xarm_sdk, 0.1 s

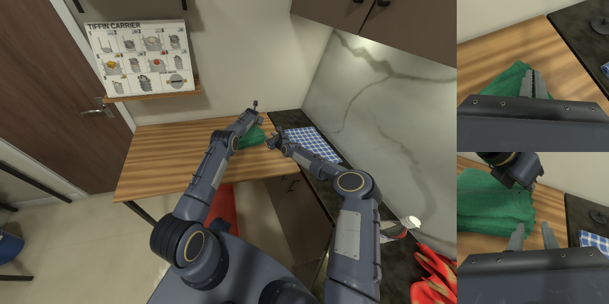R 752 147 97, 67 61 -41, 74 -59 32, 30. L 859 278 82, 72 9 -69, 12 -99 0, 3. Base. Head 29 49. Camera 44 38 719, 58 32 -75, 48 -88 0
right.set_servo_cartesian([752.0, 146.7, 97.5, 142.5, -58.5, 84.4])
right.set_gripper_position(234)
left.set_servo_cartesian([859.2, 277.5, 81.6, 179.7, -46.6, 7.2])
left.set_gripper_position(22)
base.move(0.0, 0.0, 0.0)
head.move(28.7, 48.7)

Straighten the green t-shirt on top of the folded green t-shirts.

right.set_servo_cartesian([752.2, 146.8, 97.3, 142.3, -58.5, 84.7])
left.set_servo_cartesian([861.4, 275.9, 80.1, 180.2, -47.5, 6.9])
left.set_gripper_position(40)
base.move(0.0, -0.1, 0.0)
head.move(28.8, 48.7)
